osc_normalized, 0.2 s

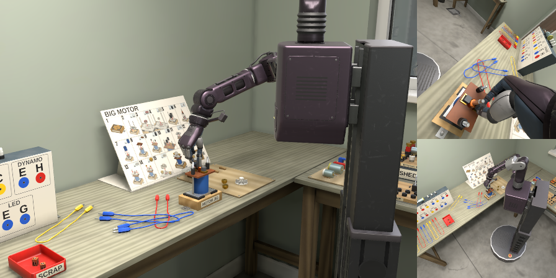R 381 -282 136, -13 -20 -97, 57 79 -24, 1, tips 15 29 104, 13 48 105, 6 38 53, -9 36 47, -18 35 43. Base. Camera 84 1118 599, 17 -95 -26, -98 -18 0

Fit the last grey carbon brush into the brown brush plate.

[0.001, 0.001, -0.016, -0.005, 0.010, -0.003, 0.99, 0.000, 0.000, 0.000, 0.000, 0.000, 0.000, 0.000, 0.000, 0.000, 0.000, 0.000, 0.000, 0.000, 0.000, 0.000, 0.000, 0.000, 0.000]
